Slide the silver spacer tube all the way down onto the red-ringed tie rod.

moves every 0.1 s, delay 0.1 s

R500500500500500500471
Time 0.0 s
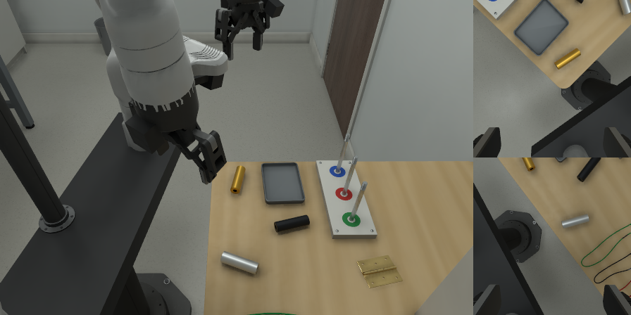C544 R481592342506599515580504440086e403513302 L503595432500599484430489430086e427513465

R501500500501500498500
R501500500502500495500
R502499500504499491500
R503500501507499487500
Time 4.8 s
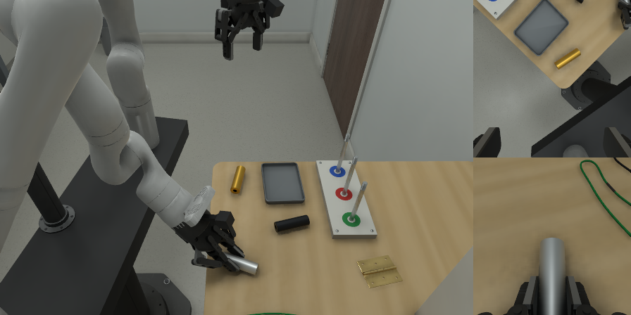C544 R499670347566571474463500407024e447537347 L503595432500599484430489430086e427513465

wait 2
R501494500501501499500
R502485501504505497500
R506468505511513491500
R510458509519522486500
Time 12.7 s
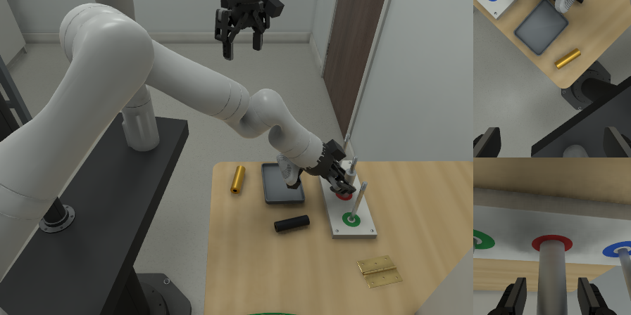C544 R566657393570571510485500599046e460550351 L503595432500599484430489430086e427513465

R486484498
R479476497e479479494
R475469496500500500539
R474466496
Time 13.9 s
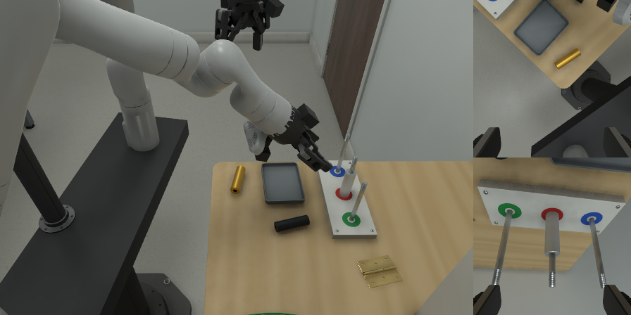C544 R547632390570571511485500599085e442531339 L503595432500599484430489430086e427513465

hold
hold
hold
hold
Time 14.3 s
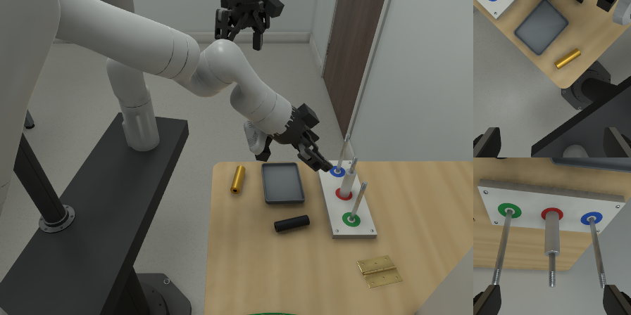C544 R547632390570571511485500599085e442531339 L503595432500599484430489430086e427513465

hold
hold
hold
hold
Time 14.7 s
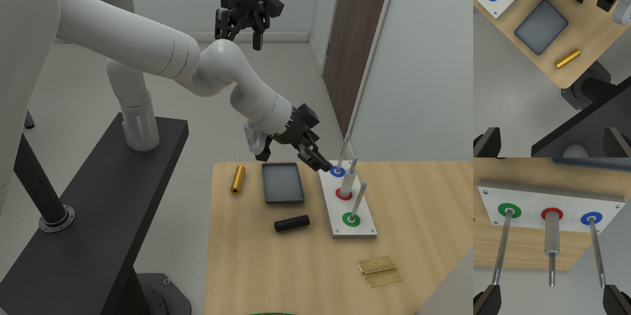C544 R547632390570571511485500599085e442531339 L503595432500599484430489430086e427513465

done
